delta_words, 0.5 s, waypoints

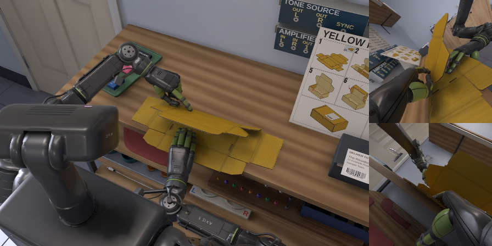R -65 963 707, 14 57 81, 10 -82 56, 96, tips 15 -13 123, 21 108 123, 4 108 125, -13 107 121, -28 104 102. L -81 894 834, 29 94 -16, -84 33 43, 0, tips 32 -78 94, 29 -114 119, 5 -40 64, -10 -38 59, -22 -37 54. Base. Camera 1704, -4 76 65, 100 6 0

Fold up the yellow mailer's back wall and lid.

R right 1 down 5 away 1 tipnear 1 close 6t500500500i501502498m500491501r500499500l500500500 L up 24 away 82 tipaway 12 ccw 5 tipright 8t501500501i500506503m500500501r500500500l500500501 B500500500
